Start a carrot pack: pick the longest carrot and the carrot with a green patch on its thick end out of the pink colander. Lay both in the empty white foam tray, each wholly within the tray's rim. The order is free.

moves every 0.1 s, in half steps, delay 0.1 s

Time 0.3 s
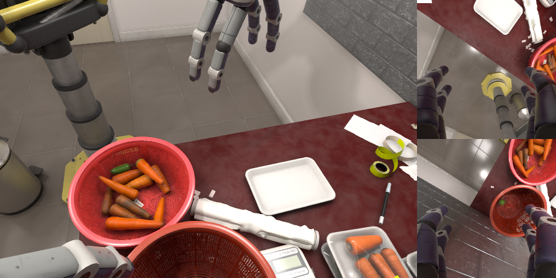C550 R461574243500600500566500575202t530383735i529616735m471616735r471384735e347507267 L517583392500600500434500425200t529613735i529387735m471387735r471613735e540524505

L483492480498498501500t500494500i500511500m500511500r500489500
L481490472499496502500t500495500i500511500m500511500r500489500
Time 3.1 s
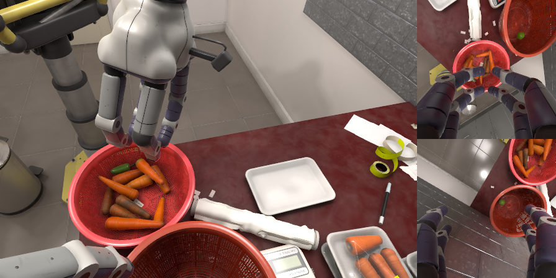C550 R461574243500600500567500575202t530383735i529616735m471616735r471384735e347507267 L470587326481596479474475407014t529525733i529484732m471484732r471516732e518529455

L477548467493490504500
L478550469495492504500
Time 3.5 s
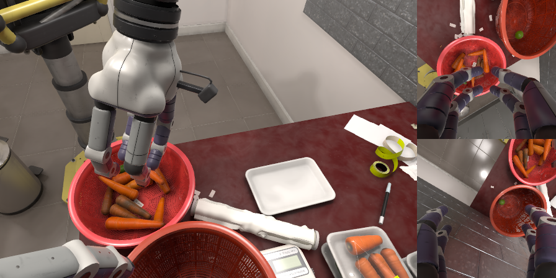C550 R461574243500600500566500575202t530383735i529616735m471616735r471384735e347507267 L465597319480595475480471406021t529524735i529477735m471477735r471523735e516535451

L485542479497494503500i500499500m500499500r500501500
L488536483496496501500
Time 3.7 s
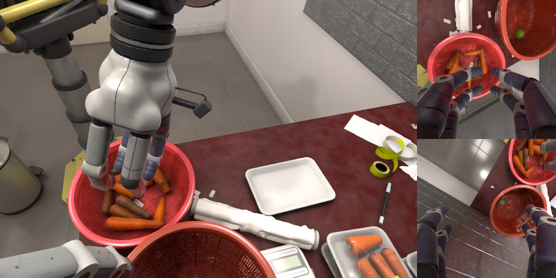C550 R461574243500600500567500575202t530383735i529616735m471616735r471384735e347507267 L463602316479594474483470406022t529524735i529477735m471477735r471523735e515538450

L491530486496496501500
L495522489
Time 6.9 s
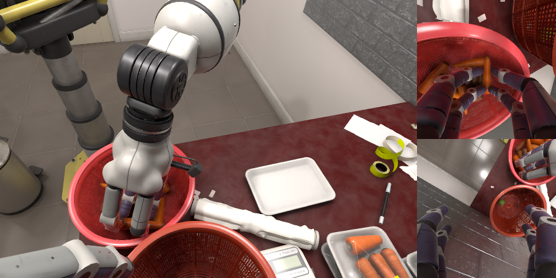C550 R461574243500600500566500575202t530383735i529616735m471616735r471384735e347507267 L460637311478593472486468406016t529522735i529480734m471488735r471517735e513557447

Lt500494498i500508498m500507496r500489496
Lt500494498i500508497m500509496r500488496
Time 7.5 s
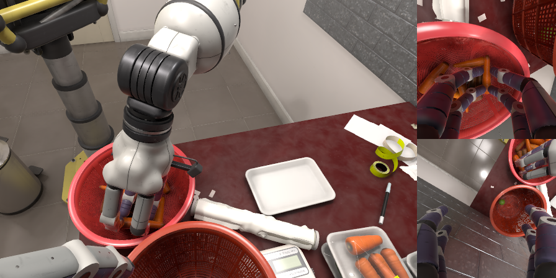C550 R461574243500600500566500575202t530383735i529616735m471616735r471384735e347507267 L460637311478593472486468406013t529520734i529481734m471487735r471516735e513557447

L500488500t500491496i500513495m500515493r500483493
L502474501t500490496i500514494m500516492r500482492
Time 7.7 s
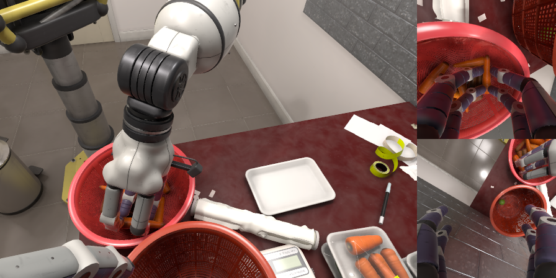C550 R461574243500600500566500575202t530383735i529616735m471616735r471384735e347507267 L460636311478593472486468406013t529520734i529481734m471487735r471516735e513557447

L502458501
L503446503t500489496i500516494m500518492r500480491
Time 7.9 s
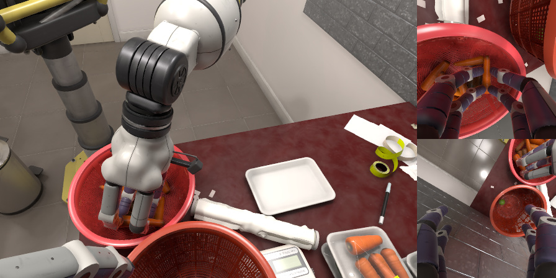C550 R461574243500600500566500575202t530383735i529616735m471616735r471384735e347507267 L460632311478593472486468406013t529520734i529481734m471487734r471516735e513554447

L502428501t500488495i500517493m500519491r500479490
L502418499i500518493m500520491r500478490
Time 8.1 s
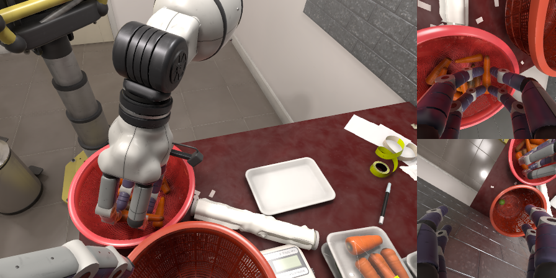C550 R461574243500600500566500575202t530383735i529616735m471616735r471384735e347507267 L460627311479593471486468406012t529520734i529481734m471487734r471516735e514553448

L500418500t500487494i500519492m500521490r500477489
L500432500i500520492m500522490r500476489
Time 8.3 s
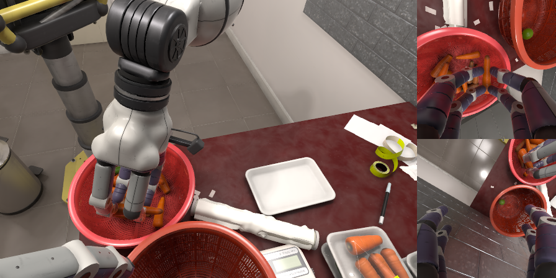C550 R461574243500600500566500575202t530383735i529616735m471616735r471384735e347507267 L460615311479593471486468406012t529520734i529481733m471487734r471516735e514546447

L500448500t500486494i500521491m500524489r500475488
L500466500t500485494i500522491m500525488r500473488
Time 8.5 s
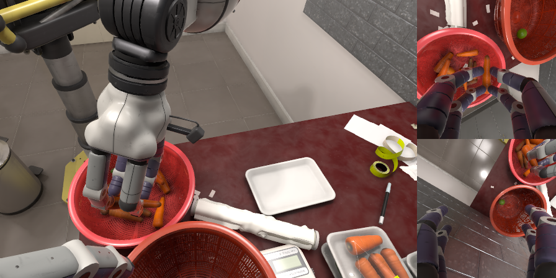C550 R461574243500600500566500575202t530383735i529616735m471616735r471384735e347507267 L460610311479593471486468406012t529519734i529481733m471487735r471516735e513544447

L500486500i500523490r500472487
Lt500484493i500524489m500527487r500471486
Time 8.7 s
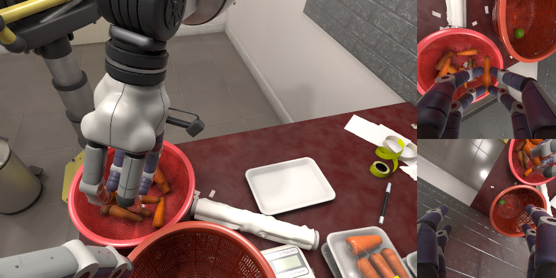C550 R461574243500600500566500575202t530383735i529616735m471616735r471384735e347507267 L460607311479594472486468406012t529519734i529482733m471487735r471516735e513541447

hold
Lt500482492i500526488m500529485r500470485
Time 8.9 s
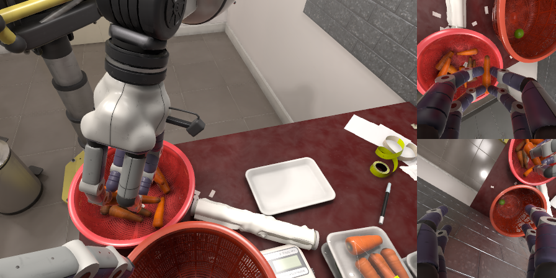C550 R461574243500600500566500575202t530383735i529616735m471616735r471384735e347507267 L460607311478594472486468406012t529519734i529482733m471487735r471516735e513541447

L501498502i500527488m500530485r500468484
L514496504
L534492508501498502500t500480492i500529487m500532484r500466483
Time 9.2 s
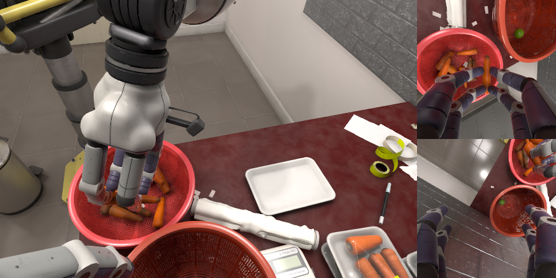C550 R461574243500600500566500575202t530383735i529616735m471616735r471384735e347507267 L460607311478593472486468406012t529519734i529482733m471487735r471516735e513542447

L560486513501494504500
L581482519501492504500
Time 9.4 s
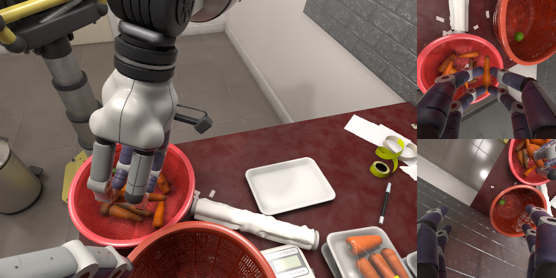C550 R461574243500600500566500575202t530383735i529616735m471616735r471384735e347507267 L467606313478593472488469406011t529519734i529482733m471487735r471516735e515541450

L593482524504490505500
L604484527506488505500
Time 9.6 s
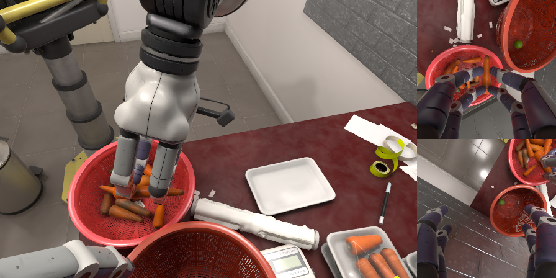C550 R461574243500600500566500575202t530383735i529616735m471616735r471384735e347507267 L474604314478593472491469405011t529519734i529482734m471487735r471516735e517541452

L606488526506488506500
L608492525506486506500
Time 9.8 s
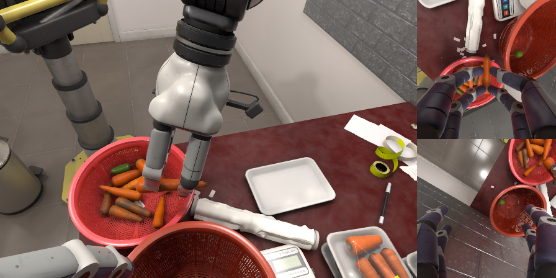C550 R461574243500600500566500575202t530383735i529616735m471616735r471384735e347507267 L488602318476593473497471404011t529519734i529482734m471487735r471516735e521541457

L610498525506484505500
L606504526506484505500
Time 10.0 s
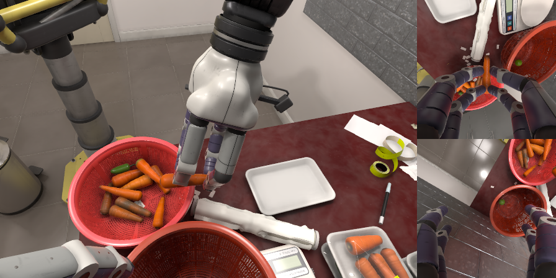C550 R461574243500600500566500575202t530383735i529616735m471616735r471384735e347507267 L500602321475593473503473404011t529519734i529482734m471487735r471516735e523541460

L606514526506486505500
L608522525503486503500
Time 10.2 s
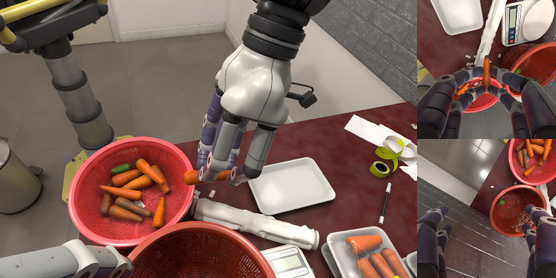C550 R461574243500600500566500575202t530383735i529616735m471616735r471384735e347507267 L509602323475593474508475404011t529519734i529482734m471487735r471516735e524541461

L601532523503486503500
L599540524505486503500
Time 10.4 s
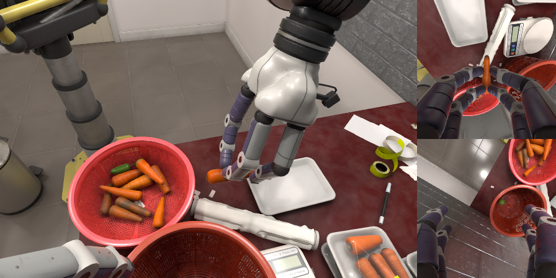C550 R461574243500600500566500575202t530383735i529616735m471616735r471384735e347507267 L523606326473593474514477404011t529519734i529482734m471487735r471516735e525544463

L595552523505488503500
L592558520504488501500
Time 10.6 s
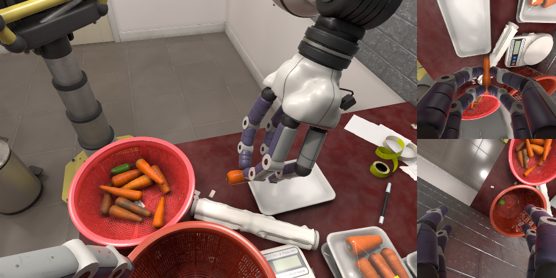C550 R461574243500600500566500575202t530383735i529616735m471616735r471384735e347507267 L531610328473593474518479404011t529519734i529482734m471487735r471516735e525545463

L592564520504486501500
L587562519504488501500
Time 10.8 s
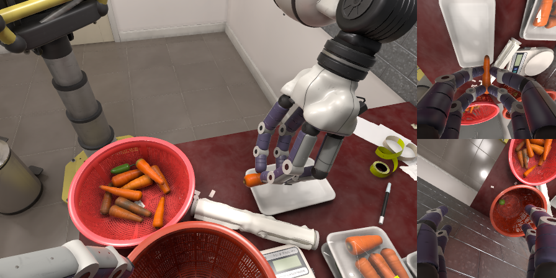C550 R461574243500600500566500575202t530383735i529616735m471616735r471384735e347507267 L541616330472593475522481404011t529519734i529482734m471487735r471516735e525548462

L581562517504490499500
L567562515504490499500
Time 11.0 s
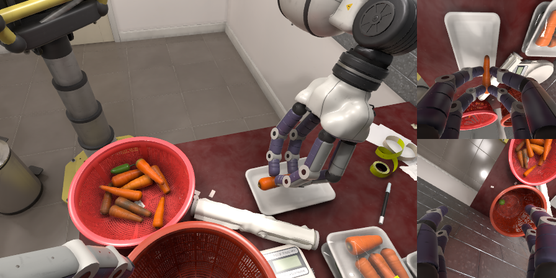C550 R461574243500600500566500575202t530383735i529616735m471616735r471384735e347507267 L553624333471592475527483405011t529519734i529482734m471487735r471516735e522552458

L538560507501492498500
L515550500501494496500
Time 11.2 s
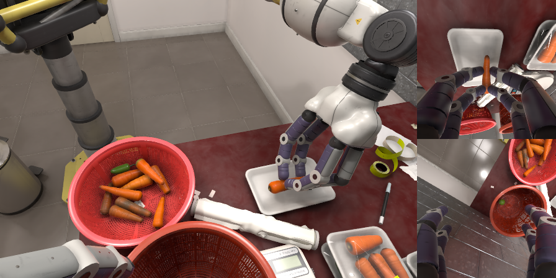C550 R461574243500600500566500575202t530383735i529616735m471616735r471384735e347507267 L557629334470592475529484406011t529519734i529482734m471487735r471516735e520553456

L501540498
L499528496
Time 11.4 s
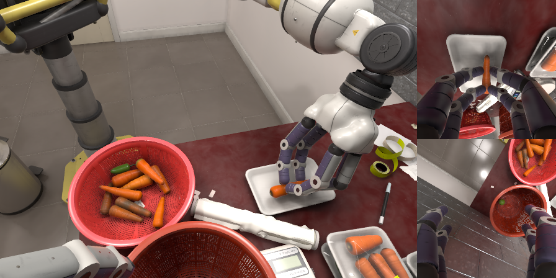C550 R461574243500600500566500575202t530383735i529616735m471616735r471384735e347507267 L558635334471592475531484406011t529519734i529482734m471487735r471516735e520557456

L499516498
hold
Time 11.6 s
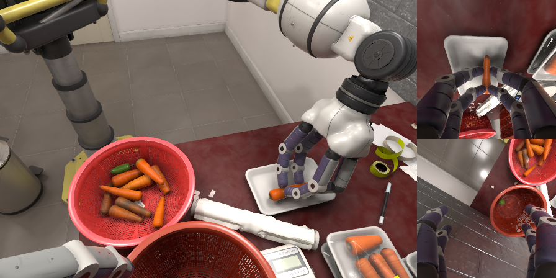C550 R461574243500600500566500575202t530383735i529616735m471616735r471384735e347507267 L558638334472593475531484406011t529519734i529482734m471487735r471516735e520558456

hold
Lt500485494i500522491m500525488r500474488
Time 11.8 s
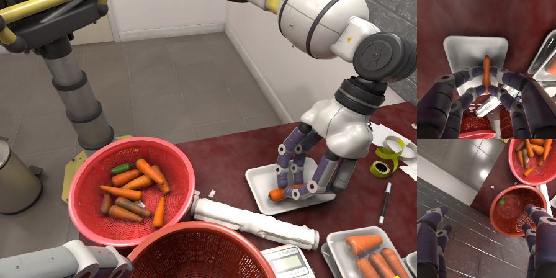C550 R461574243500600500566500575202t530383735i529616735m471616735r471384735e347507267 L558637334473593475531484406011t529519734i529482734m471487735r471516735e520558456

Lt500495498i500508497m500509496r500491496
Lt500501500i500499500m500499500r500501500
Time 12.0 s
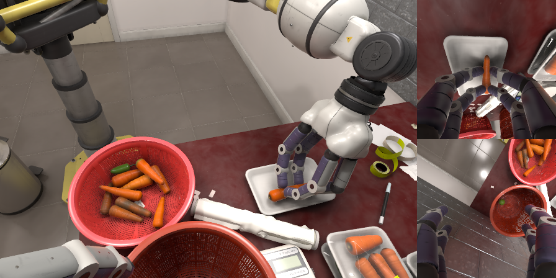C550 R461574243500600500566500575202t530383735i529616735m471616735r471384735e347507267 L558637334473593475531484406012t529519734i529481734m471487735r471516735e520558456

Lt500503500i500497500m500497500r500503500
Lt500505500i500495500m500492501r500508501
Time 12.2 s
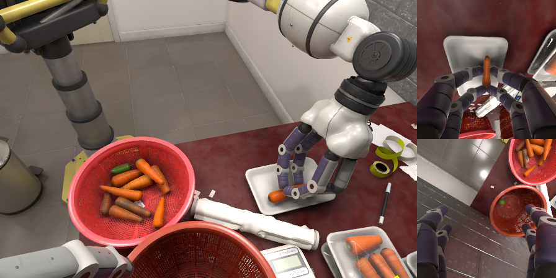C550 R461574243500600500566500575202t530383735i529616735m471616735r471384735e347507267 L558637334473593475531484406016t529521734i529479734m471487734r471515735e520558456

Lt500506500i500494500m500488500r500511500
Lt500503500i500497500r500507499
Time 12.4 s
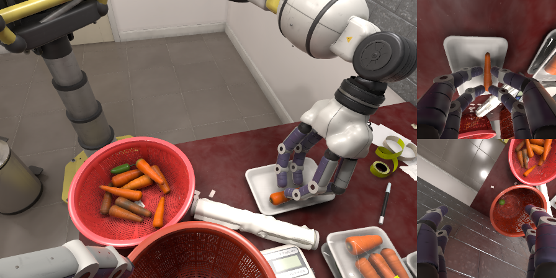C550 R461574243500600500566500575202t530383735i529616735m471616735r471384735e347507267 L558637334473593475531484406020t529524734i529477734m471483734r471519735e520558456

Lm500494500
L500498500t500499500i500501500r500501500
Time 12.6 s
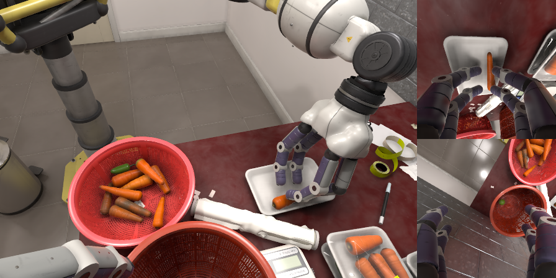C550 R461574243500600500566500575202t530383735i529616735m471616735r471384735e347507267 L558637334473593475531484406025t529526734i529475734m471476734r471524734e520558456

L500484500
L498466501500498500500
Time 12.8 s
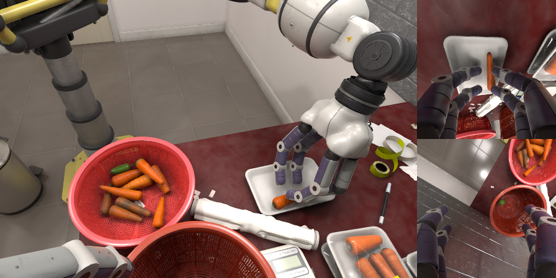C550 R461574243500600500566500575202t530383735i529616735m471616735r471384735e347507267 L558637334473593475531484406024t529525734i529475734m471476734r471525734e520557456

L485448500502488499500
L473442502502478499500
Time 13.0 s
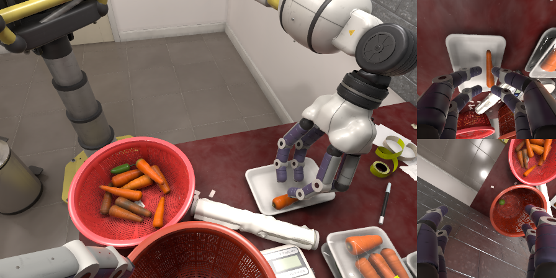C550 R461574243500600500566500575202t530383735i529616735m471616735r471384735e347507267 L558633334473593474532484407024t529525734i529476734m471476734r471525734e521556457

L459450504502470499500
L453462504500464500500t500502500i500498500m500498500r500502500
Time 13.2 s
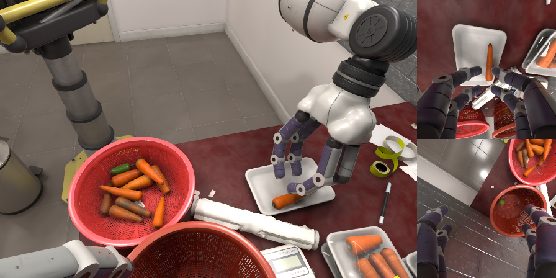C550 R461574243500600500566500575202t530383735i529616735m471616735r471384735e347507267 L553625334479594472544484412024t529525734i529476734m471476734r471525734e528552467

L444468502500464500500
L442470503501464502500m500498500
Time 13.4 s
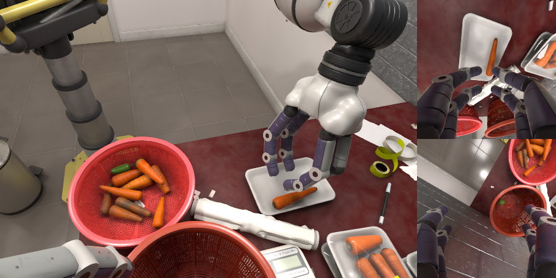C550 R461574243500600500566500575202t530383735i529616735m471616735r471384735e347507267 L549623334483594470554483417025t529526734i529475734m471475734r471526734e530551471

L440470504501464502500
L444470502501464502500
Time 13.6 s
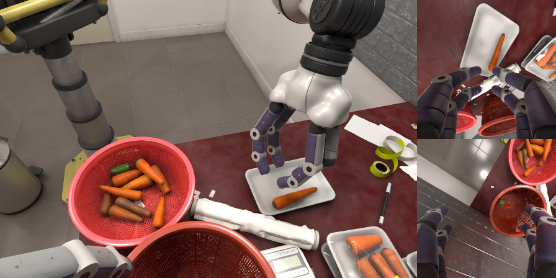C550 R461574243500600500566500575202t530383735i529616735m471616735r471384735e347507267 L542619334490594467567483428027t529527734i529474734m471474734r471527734e534547478

L444472502502464501500
L448474501502466501500e500462508
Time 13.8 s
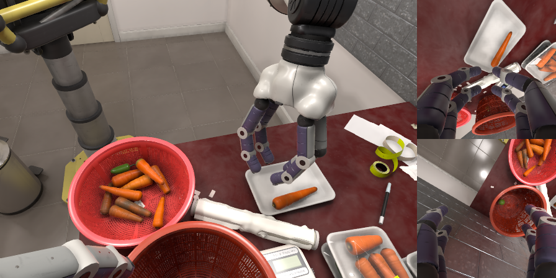C550 R461574243500600500566500575202t530383735i529616735m471616735r471384735e347507267 L536616335495594467577482439027t529527734i529474734m471474734r471527734e534543481

L448474501502464501500
L450474501502464501500
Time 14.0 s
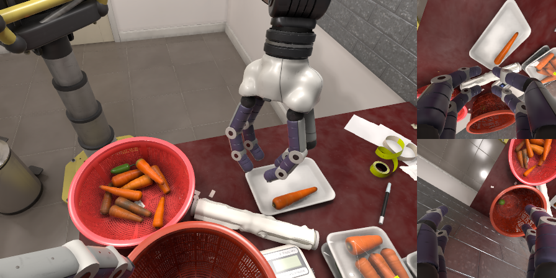C550 R461574243500600500566500575202t530383735i529616735m471616735r471384735e347507267 L532614335499594466583482447027t529527734i529474734m471473734r471527734e534541481

L450476501502464501500
L450480501502464501500
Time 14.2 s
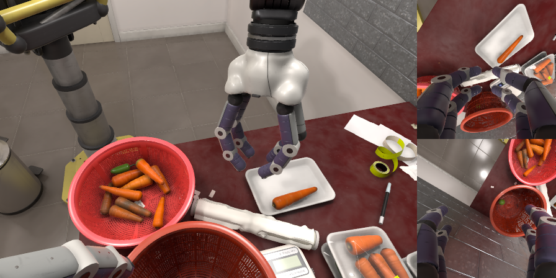C550 R461574243500600500566500575202t530383735i529616735m471616735r471384735e347507267 L527611335504594467590482459027t529527734i529474734m471474734r471527734e534537481

L449482499502464501500
L451482498504464499500
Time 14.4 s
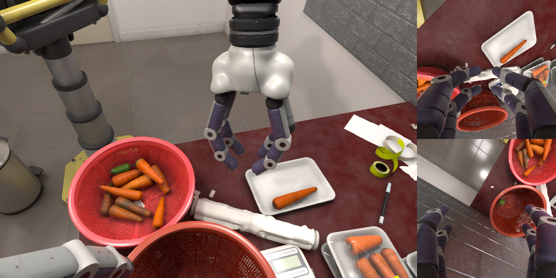C550 R461574243500600500566500575202t530383735i529616735m471616735r471384735e347507267 L522609335509594468594482473027t529527734i529474734m471474734r471527734e533533480

L452484500504464499500
L452486500504464499500
